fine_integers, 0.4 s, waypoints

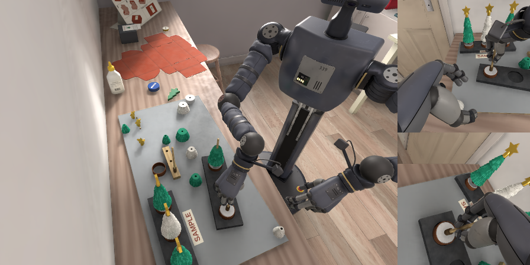R 645 31 124, 0 -1 -100, 100 8 0, 1, tips 15 35 125, 24 50 125, 6 53 126, -10 41 63, -21 40 57. L 519 190 198, -1 -50 -87, -100 9 -4, 56, tips 15 -11 124, 24 -82 126, 7 -82 126, -10 -40 65, -21 -39 60. Base. Camera 986 184 883, -49 -43 -75, -67 74 1
64461,3126,12389,21298,22997,-77,121,1496,3530,12477,2372,5027,12515,590,5275,12608,-964,4090,6327,-2086,3964,5710,51933,18988,19841,18351,-20218,5293,5565,1488,-1139,12394,2389,-8206,12561,655,-8202,12571,-952,-4029,6549,-2097,-3926,5954,0,0,0

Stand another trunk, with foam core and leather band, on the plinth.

64410,3125,15115,21291,22997,-66,2180,1499,2454,12419,2366,6577,12503,590,6655,12547,-964,4090,6477,-2086,3964,5810,51913,18967,19872,18371,-20196,5294,5565,1485,-1138,12390,2387,-8224,12561,651,-8208,12567,-954,-4029,6553,-2161,-3925,5973,-3,-1,-1
